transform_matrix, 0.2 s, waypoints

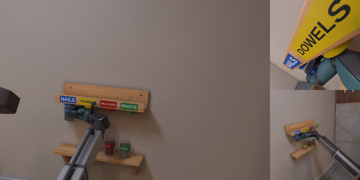R 752 189 1130, -9 100 0, 100 9 0, 50, tips 15 12 123, 21 76 123, 4 77 123, -13 77 119, -27 74 107. Base. Camera -980 -524 1588, 96 20 -17, 22 -97 7
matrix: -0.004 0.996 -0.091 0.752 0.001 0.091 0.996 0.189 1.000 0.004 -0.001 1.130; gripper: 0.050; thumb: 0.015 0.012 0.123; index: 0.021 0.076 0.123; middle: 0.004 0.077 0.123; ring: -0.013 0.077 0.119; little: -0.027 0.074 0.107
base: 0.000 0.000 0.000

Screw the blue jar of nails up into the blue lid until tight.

matrix: -0.005 0.987 -0.158 0.753 0.002 0.158 0.987 0.189 1.000 0.004 -0.002 1.129; gripper: 0.037; index: 0.021 0.077 0.123; little: -0.027 0.075 0.107
